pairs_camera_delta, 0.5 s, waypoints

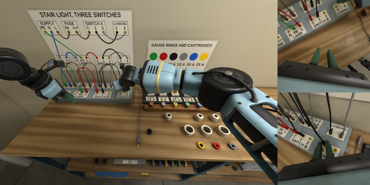R -117 -30 600, -38 19 91, 83 -37 42, 12. L -304 26 433, 21 50 84, 74 48 -47, 23. Base. Head 0 42. Camera 471, 0 -74 -67

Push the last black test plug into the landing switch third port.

R: position x=+0 y=+1 z=+1 grip=-12 | L: position x=-8 y=+9 z=-17 rotation rx=-3.3 ry=+1.5 rz=+4.8 | head pan=-0.1 tilt=+0.0
